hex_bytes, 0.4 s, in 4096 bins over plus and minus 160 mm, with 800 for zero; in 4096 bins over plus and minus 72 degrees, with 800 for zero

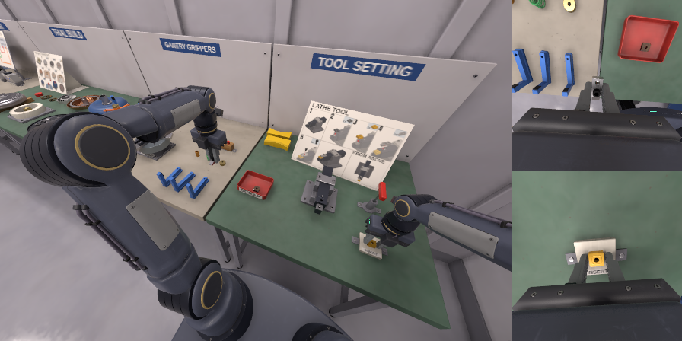R 407 601 230, 0 100 0, 91 0 -41, 30. L -158 432 478, 0 100 0, 91 0 -41, 17. Base. Camera 627, 0 72 69, 100 0 0

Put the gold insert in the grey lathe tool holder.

7FE7FC7BA800800800FEE800800800800800800FFF800800800
